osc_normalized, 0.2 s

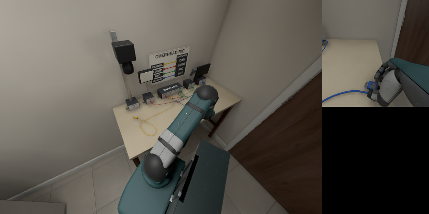R -42 -657 869, 40 -46 -79, -79 -61 -5, 4, tips 17 33 106, 19 62 108, 7 43 72. Base. Head -59 47. Camera -19 104 1629, 36 -59 -73, -86 -52 0

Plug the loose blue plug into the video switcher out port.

[0.007, 0.000, -0.001, 0.024, -0.072, -0.059, 0.73, 0.001, -0.009, 0.002, 0.000, 0.000, 0.000, 0.000, 0.000, 0.000, 0.000, 0.000, 0.000, 0.000, 0.000]
